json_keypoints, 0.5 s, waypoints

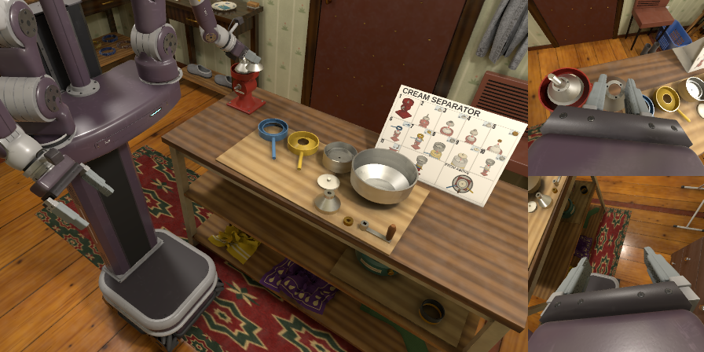R 268 -252 310, 64 24 -73, 35 -94 0, 94. L 91 628 285, 38 70 -61, 88 -47 1, 34. Base. Camera 900 -514 933, -41 61 -68, 83 56 1
{"right": {"points": [191.3, -280.8, 397.6, 247.9, -198.5, 310.0, 288.2, -305.1, 310.0]}, "left": {"points": [45.4, 544.1, 357.7, 114.9, 615.0, 285.0, 67.3, 640.7, 284.6]}, "base": [0.0, 0.0, 0.000]}

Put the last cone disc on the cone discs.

{"right": {"points": [191.1, -280.7, 397.8, 247.6, -198.5, 310.1, 287.9, -305.1, 310.2]}, "left": {"points": [-34.8, 604.9, 377.1, 16.7, 688.8, 303.9, -32.6, 703.4, 303.9]}}
